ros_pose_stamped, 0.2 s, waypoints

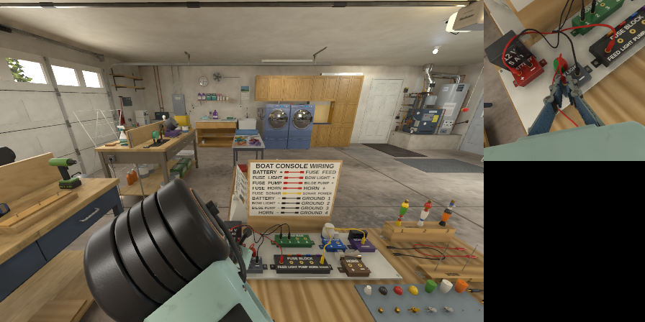R 532 122 73, 57 -25 -78, -41 -91 -1, 11. Base. Camera 11 135 681, 94 1 -34, 1 -100 0
pose: {position: {x: 0.5322, y: 0.1222, z: 0.0735}, orientation: {x: 0.922, y: -0.199, z: 0.325, w: 0.067}}
gripper: {position: 0.0105}
base: {forward: 0.0000, left: 0.0000, turn_left: 0.000}

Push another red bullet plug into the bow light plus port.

pose: {position: {x: 0.5310, y: 0.1223, z: 0.0570}, orientation: {x: 0.924, y: -0.199, z: 0.319, w: 0.068}}
gripper: {position: 0.0000}
